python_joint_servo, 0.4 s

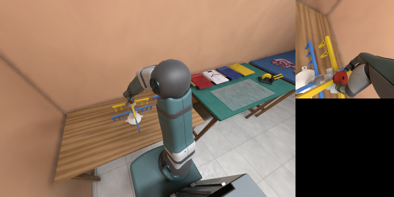R joints -11 16 122 6 -24, 555 93 282, 8 -23 -97, 87 49 -5, 18, tips 15 24 124, 16 71 125, 6 43 65. Torso joints 650. Base. Head -20 48. Camera 15 146 881, 63 -23 -74, -34 -94 0
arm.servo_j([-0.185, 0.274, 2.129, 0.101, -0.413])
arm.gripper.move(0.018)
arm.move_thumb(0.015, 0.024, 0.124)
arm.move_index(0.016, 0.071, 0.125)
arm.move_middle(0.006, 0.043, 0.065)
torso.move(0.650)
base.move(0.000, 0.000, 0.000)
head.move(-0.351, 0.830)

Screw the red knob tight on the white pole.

arm.servo_j([-0.162, 0.283, 2.103, 0.155, -0.130])
arm.gripper.move(0.003)
arm.move_thumb(0.019, 0.057, 0.111)
arm.move_index(0.021, 0.036, 0.111)
arm.move_middle(0.006, 0.044, 0.063)
head.move(-0.348, 0.830)
